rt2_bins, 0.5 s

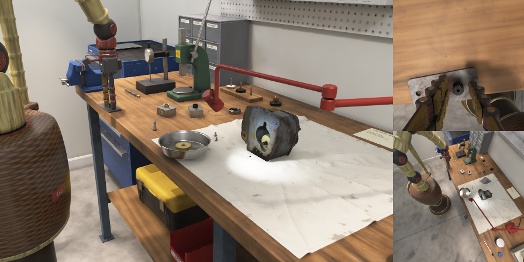R 147 469 30, 0 -1 -100, 65 -76 0, 34. Camera 811 -800 464, -23 90 -37, 97 25 0

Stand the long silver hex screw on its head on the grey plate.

0 170 99 161 136 120 138 195
